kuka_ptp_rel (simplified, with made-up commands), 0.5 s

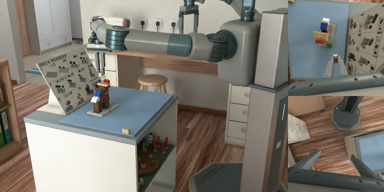R joints 117 33 -89 110 -64 97 -102, 507 -127 330, 0 0 -100, 0 100 0, 128. L joints 104 55 -101 84 97 -91 -28, 653 447 175, 1 0 -100, 83 56 1, 14. Torso joints 591. Camera -719 1439 685, 67 -65 -36, -70 -72 -2

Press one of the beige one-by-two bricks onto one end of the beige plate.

R: PTP_REL {A1 -0.04, A2 -0.02, A3 -0.02, A4 -0.17, A5 -0.02, A6 0.04, A7 -0.14}
L: PTP_REL {A1 3.95, A2 13.39, A3 1.42, A4 14.92, A5 -0.23, A6 -4.60, A7 -10.17}
L: GRIP(0.0)
